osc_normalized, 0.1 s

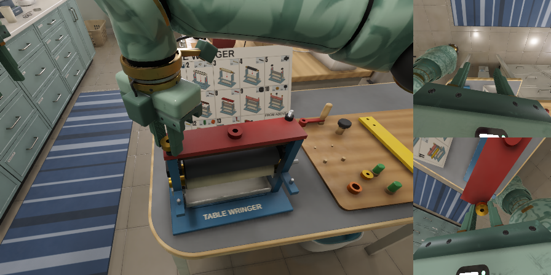R 401 101 252, 1 0 -100, -48 -88 -1, 26. L 496 464 286, 0 1 -100, 100 5 0, 54. Base. Head 7 45. Camera 178 10 500, 70 8 -71, 12 -99 0

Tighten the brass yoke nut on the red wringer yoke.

[0.000, 0.000, 0.000, 0.002, -0.003, -0.317, 0.58, 0.000, 0.000, 0.000, 0.000, 0.000, 0.000, 0.02, 0.000, 0.000, 0.000, 0.000, 0.000]
